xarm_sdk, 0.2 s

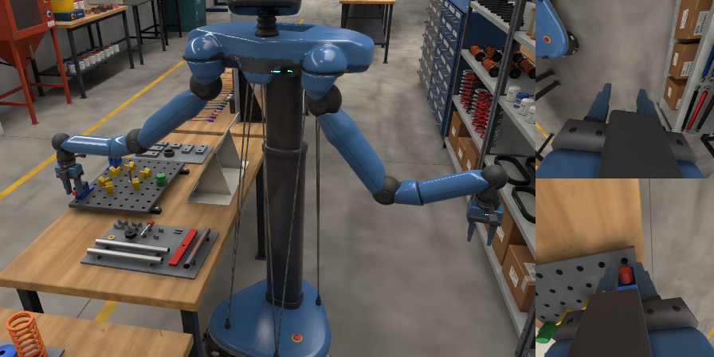R 256 -792 85, 0 0 -100, 24 -97 0, 39. L 37 745 148, 0 1 -100, 0 100 1, 47. Base. Camera 1393 636 1028, -79 -37 -48, -42 91 -2
right.set_servo_cartesian([255.5, -791.6, 85.2, -179.9, -0.1, 14.1])
right.set_gripper_position(351)
left.set_servo_cartesian([37.5, 744.9, 147.6, 179.2, -0.2, 179.8])
left.set_gripper_position(428)
base.move(0.0, 0.0, 0.0)

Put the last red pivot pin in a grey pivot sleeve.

right.set_servo_cartesian([266.1, -786.5, 111.0, -179.9, -0.1, 14.1])
left.set_servo_cartesian([37.3, 745.2, 147.4, 179.2, -0.2, 179.8])
base.move(0.1, -0.2, 0.0)
